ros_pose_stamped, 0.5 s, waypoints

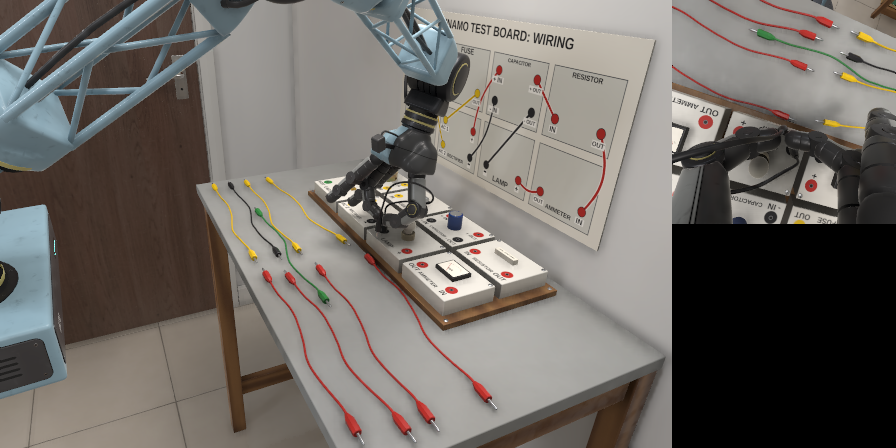R 706 51 81, -37 -1 -93, -22 97 8, 4, tips 0 -16 159, 30 109 170, 0 11 160, -30 106 172. Camera 241 -652 503, 42 79 -46, 89 -46 0
pose: {position: {x: 0.7060, y: 0.0506, z: 0.0814}, orientation: {x: 0.116, y: -0.975, z: -0.018, w: 0.188}}
gripper: {position: 0.0036}
thumb: {thumb_x: 0.0000, thumb_y: -0.0159, thumb_z: 0.1588}
index: {index_x: 0.0303, index_y: 0.1087, index_z: 0.1699}
middle: {middle_x: 0.0000, middle_y: 0.0110, middle_z: 0.1601}
ring: {ring_x: -0.0303, ring_y: 0.1059, ring_z: 0.1717}

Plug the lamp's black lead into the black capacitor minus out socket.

pose: {position: {x: 0.7101, y: 0.0484, z: 0.1550}, orientation: {x: 0.169, y: -0.967, z: -0.004, w: 0.188}}
gripper: {position: 0.0000}
thumb: {thumb_x: 0.0000, thumb_y: -0.0048, thumb_z: 0.1522}
index: {index_x: 0.0303, index_y: 0.1085, index_z: 0.1701}
middle: {middle_x: 0.0000, middle_y: -0.0056, middle_z: 0.1502}
ring: {ring_x: -0.0303, ring_y: 0.1087, ring_z: 0.1693}
